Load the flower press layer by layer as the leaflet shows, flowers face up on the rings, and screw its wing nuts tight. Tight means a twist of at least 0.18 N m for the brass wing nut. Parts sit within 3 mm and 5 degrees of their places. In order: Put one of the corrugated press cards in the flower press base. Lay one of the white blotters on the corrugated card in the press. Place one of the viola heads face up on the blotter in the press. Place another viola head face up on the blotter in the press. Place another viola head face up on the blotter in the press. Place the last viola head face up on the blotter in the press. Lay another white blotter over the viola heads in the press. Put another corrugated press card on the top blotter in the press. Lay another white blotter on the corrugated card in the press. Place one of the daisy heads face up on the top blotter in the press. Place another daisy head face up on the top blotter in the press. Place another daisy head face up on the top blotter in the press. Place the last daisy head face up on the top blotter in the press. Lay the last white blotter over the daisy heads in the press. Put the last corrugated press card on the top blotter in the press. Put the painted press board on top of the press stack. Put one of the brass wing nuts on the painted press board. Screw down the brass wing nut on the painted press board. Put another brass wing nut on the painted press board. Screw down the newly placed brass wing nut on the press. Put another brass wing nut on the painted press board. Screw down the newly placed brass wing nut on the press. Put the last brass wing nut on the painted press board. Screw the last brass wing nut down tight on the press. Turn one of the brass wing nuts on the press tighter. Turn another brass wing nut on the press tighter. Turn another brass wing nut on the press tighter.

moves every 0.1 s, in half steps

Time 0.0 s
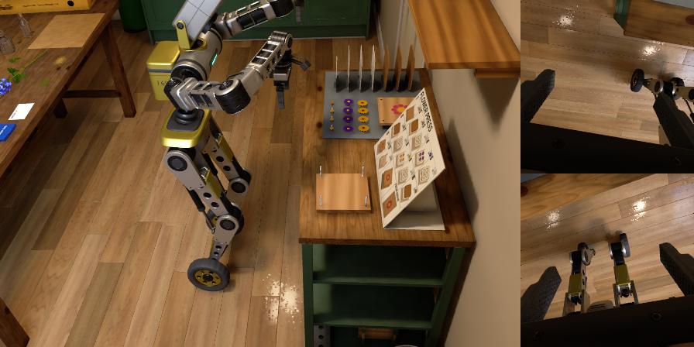C542 R502752623500600500482500402110e463707563 L528752786500600500482500402110e505707718

hold
R500494500 L500494500
R500480500e500482500 L500480500e500482500
R500466500e500466500 L500466500e500466500
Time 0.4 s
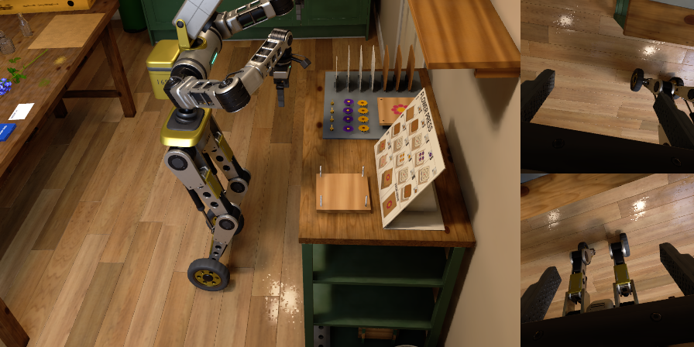C542 R502749623500600500482500402110e463706563 L528749786500600500482500402110e505705719

R500464500e500460500 L500464500e500460500
R500474500e500470500 L500474500e500470500
R500486500 L500488500
L500498500
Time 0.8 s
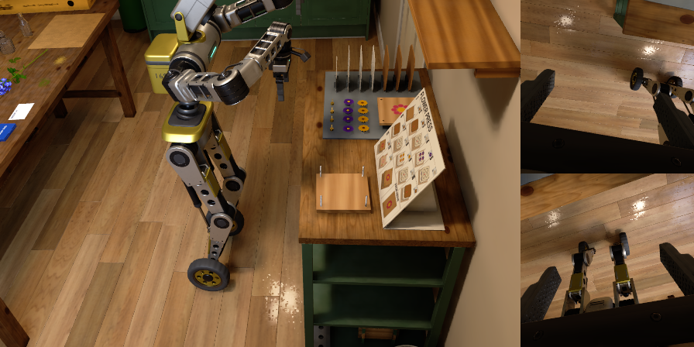C542 R502744623500600500482500402110e463699563 L528744786500600500482500402110e505699718

R500500500
hold
hold
B500500501
B500500507
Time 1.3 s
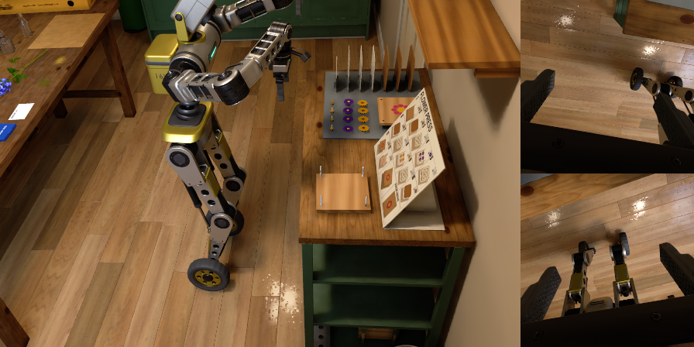C542 R502744623500600500482500402110e463699563 L528744787500600500482500402110e505699719

B500500519
L499500502 B500500532
R500500503 B500500545
L497500503 B500500556
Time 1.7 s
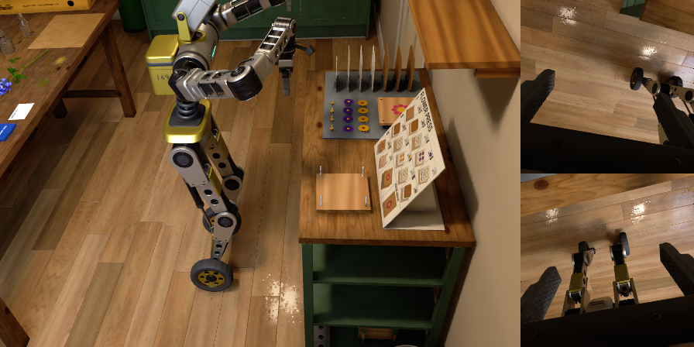C542 R507744633500600500493500400110e473699568 L515744798500600500493500400110e501699727

B500500564
R502500501 B500500570
L499500502 B500500574
B500500575
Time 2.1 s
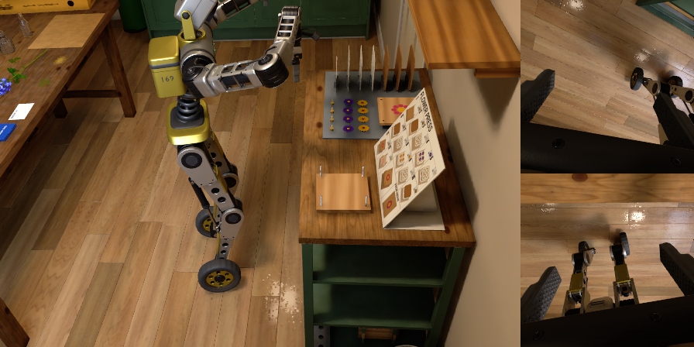C542 R513744654500600500514500401110e493699583 L484744818500600500514500401110e487699744

B500500573
B500500568
B500500561
L501500498 B500500552
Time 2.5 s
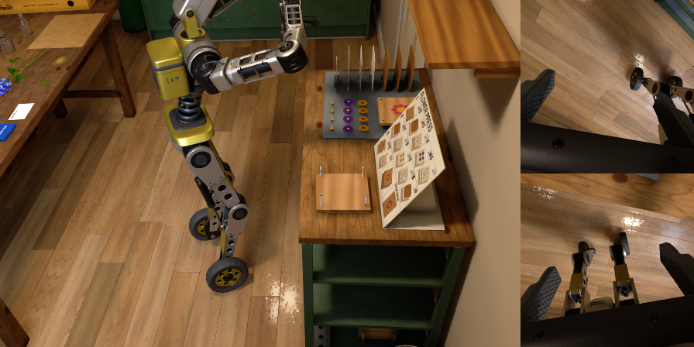C542 R514744674500600500533500406110e509699601 L454744829500600500533500406110e470699758

B500500542
B500500529
R500500497 L503500500 B500500516
L504500498 B504500505
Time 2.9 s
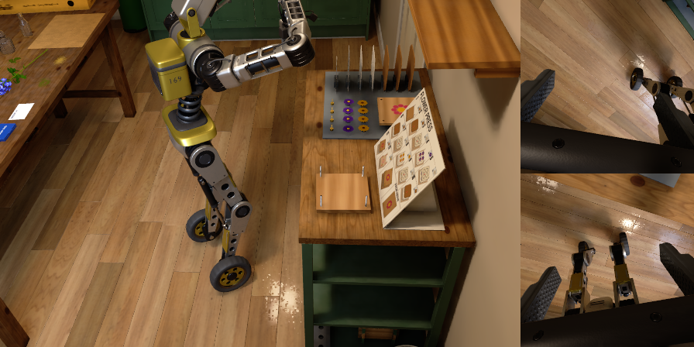C542 R513744682500600500540500409110e516699610 L442744831500600500540500409110e462699763

B515500500
B530500499
B544500501
B553500502
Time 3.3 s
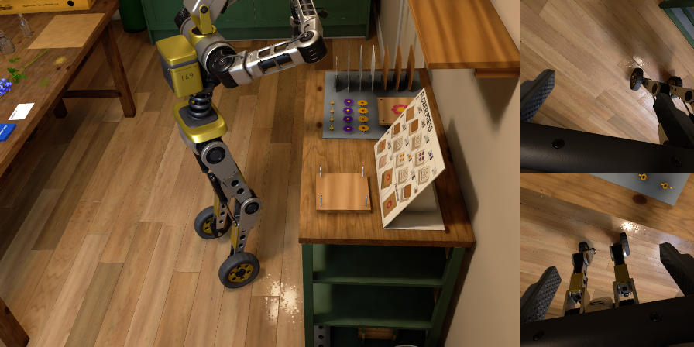C542 R526744687500600500541500409110e526699615 L455744837500600500541500409110e472699767

B557500502
B554500501
B546500501
B534500501
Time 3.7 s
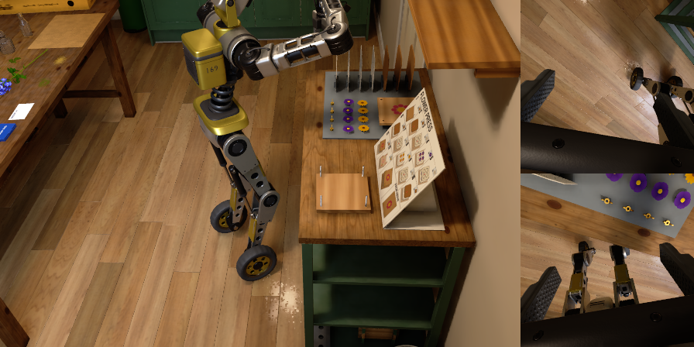C542 R547744697500600500541500409110e547699625 L476744846500600500541500409110e493699777

B518500500
B504500498
B498500494
R497498497 B498500488
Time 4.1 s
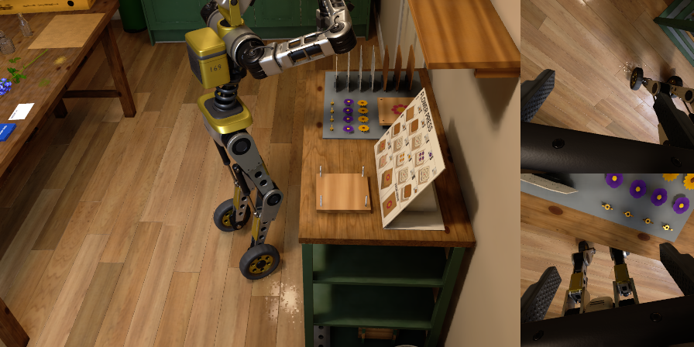C542 R549744697500600500540500408110e551699626 L478744847500600500540500408110e498699778

B500500481
B501500474
L503498500 B501500467
B501500461
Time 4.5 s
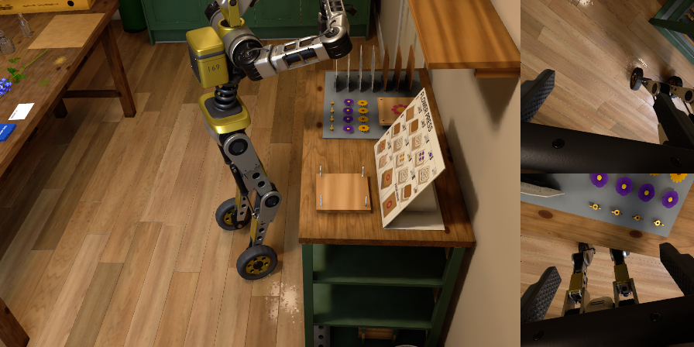C542 R549744690500600500533500406110e546699618 L491744844500600500533500406110e505699774

R500500497 L501500498 B500500456
B500500450
L501500498 B500500445
B500500440
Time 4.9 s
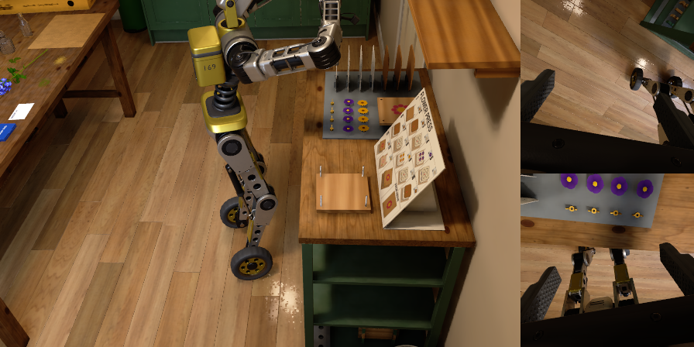C542 R549744674500600500519500402110e535699604 L514744836500600500519500402110e517699765

B500500435
B500500431
B500500428
B500500424
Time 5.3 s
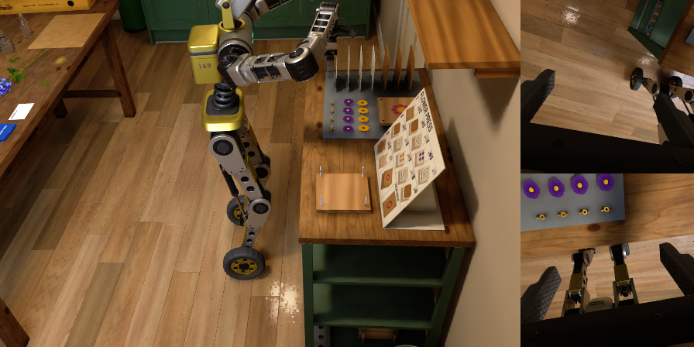C542 R544744654500600500498500400110e516699588 L543744820500600500498500400110e532699749

L501500498 B500500421
B500500419
B500500418
B500500416
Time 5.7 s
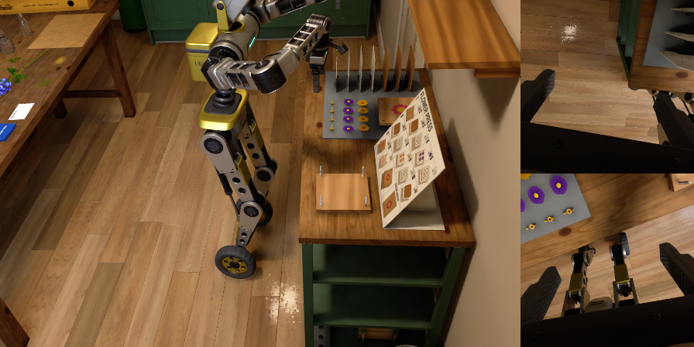C542 R533744632500600500474500403110e490700575 L573744792500600500474500403110e544699727

B500500415
B500500415
B500500416
B500500417
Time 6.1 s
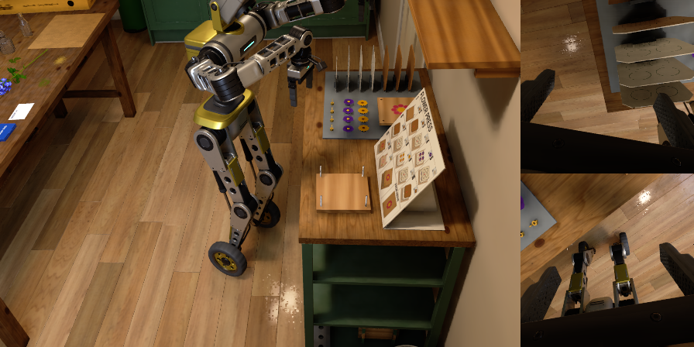C542 R514744610500600500448500415110e461700568 L598744753500600500448500415110e552699701

B500500418
B500500419
B500500422
B500500425
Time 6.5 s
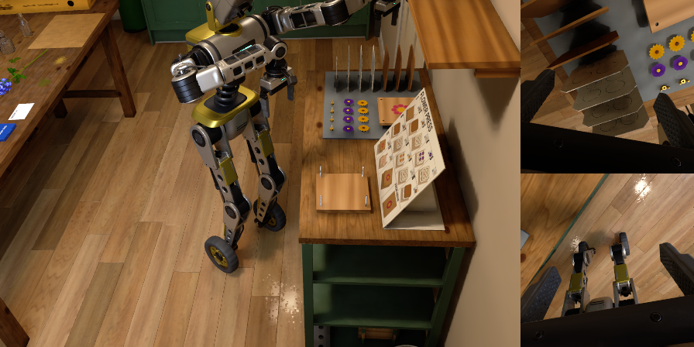C542 R494744596500600500429500430110e431700568 L610744715500600500429500430110e552699676

B500500429
B500500433
L500500503 B500500437
B500500442
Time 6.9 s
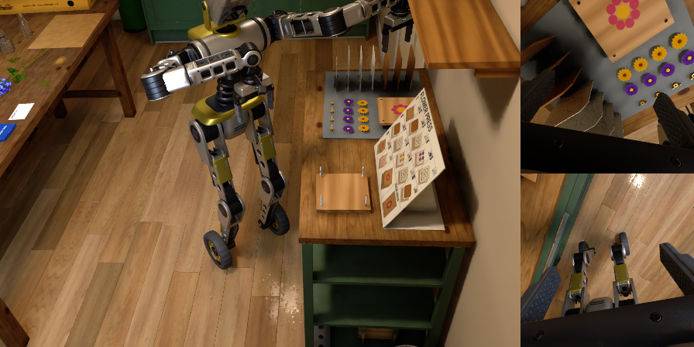C542 R475744589500600500416500445110e408700574 L612744682500600500416500445110e548699655

B500500447
B500500452
B500500458
B500500464
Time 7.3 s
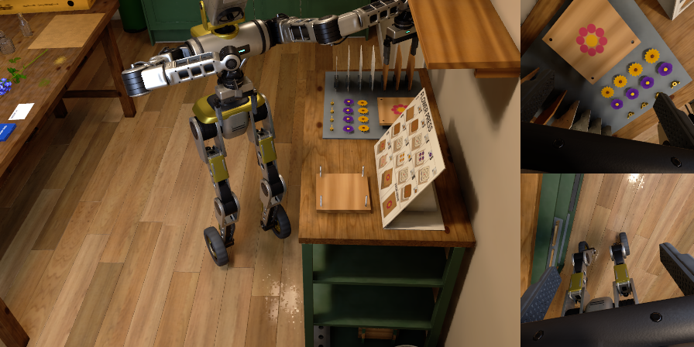C542 R461744586500600500409500458110e392700582 L610744660500600500409500458110e542699640

B500500470
L500500503 B500500476
B500500483
R503500500 B500500490
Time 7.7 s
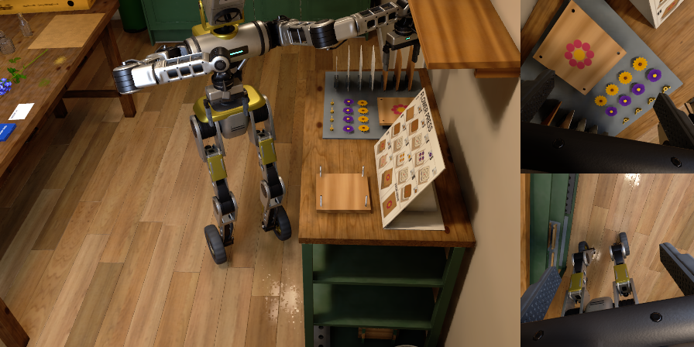C542 R455744586500600500407500463110e384699586 L608744650500600500407500463110e538699634

L502500501
hold
hold
hold
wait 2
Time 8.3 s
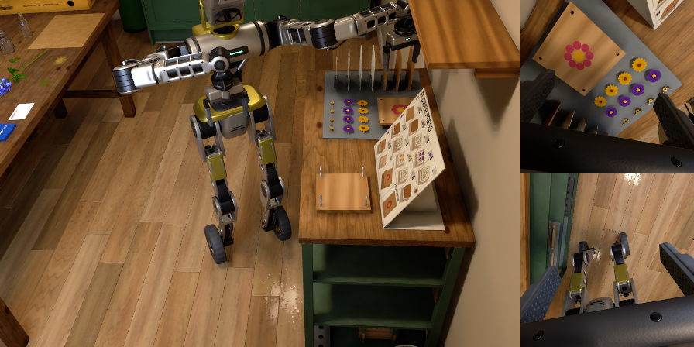C542 R455744586500600500407500464110e384699587 L608744649500600500407500464110e538699633

L502500501500502500500
L502500504503504500500
L500498506503506500500
L501498508504508498500
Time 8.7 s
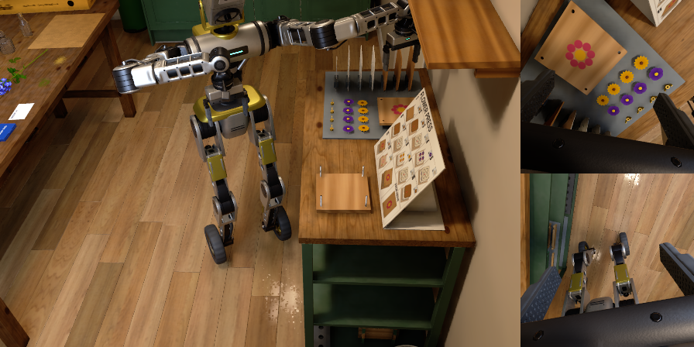C542 R455744586500600500407500464110e384699587 L608744650500600501406501466110e538699633

L502498510504510498500e503510497
L502498513507512498500e504514495
L504496514508514499500e503512497
L503496515508518499500e504512498
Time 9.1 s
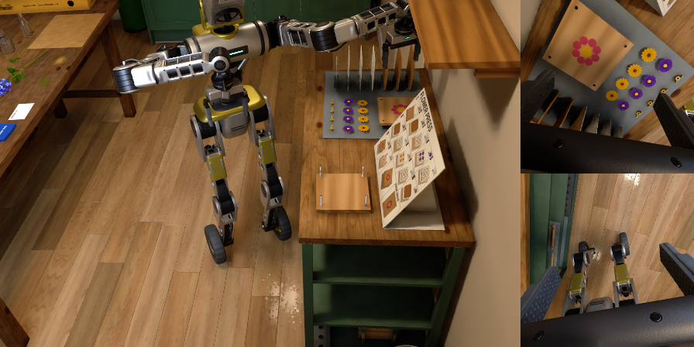C542 R455744586500600500407500464110e384699587 L609743653502600506403503475110e539701632

L503494518508520499500e504512498
L503494521511522499500e505516497
L505492522513524500500e505518497
L505492522513526500500e505520497
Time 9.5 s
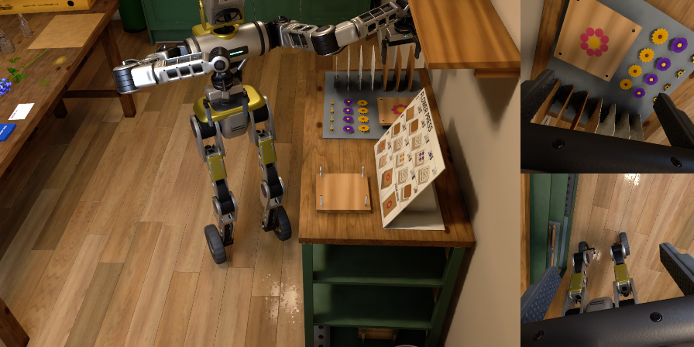C542 R455744586500600500407500464110e384699587 L609742657504599513400505492110e540705632

L505490522516528500500e504520495
L502488523517530501500e504522495
L501486524517534504500e505524497
L501486524519534506500e507522498
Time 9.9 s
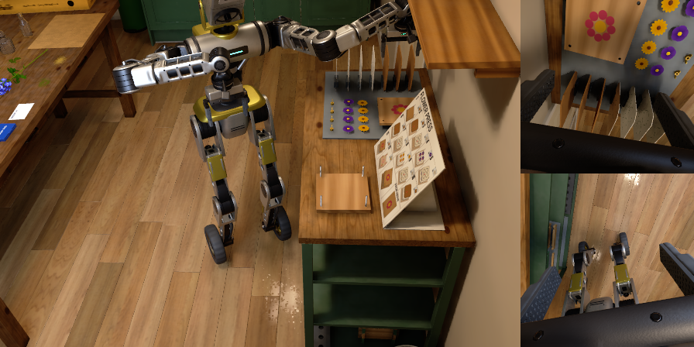C542 R455744586500600500407500464110e384699587 L610739662506597524401503516110e541709631

L501484524522536505500e505524497
L502482523523538507500e505530497
L500480521523540509500e507530498
L499478520525540514500e506530500
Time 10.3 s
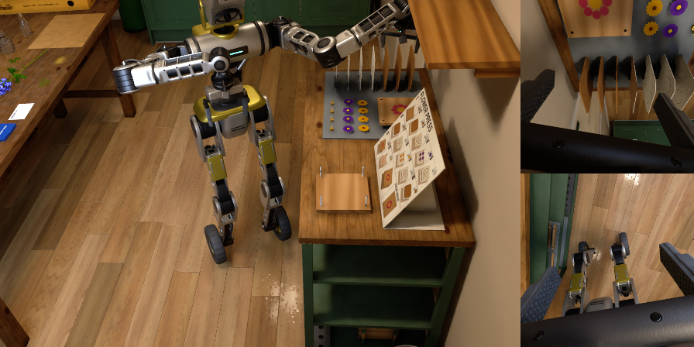C542 R455744586500600500407500464110e384699587 L610735667510592537410492542110e541715630

L496476520527540515500e506534500
L496476517528542516500e506536500
L494474513529544519500e501532498
L494474510530544523500e501532498
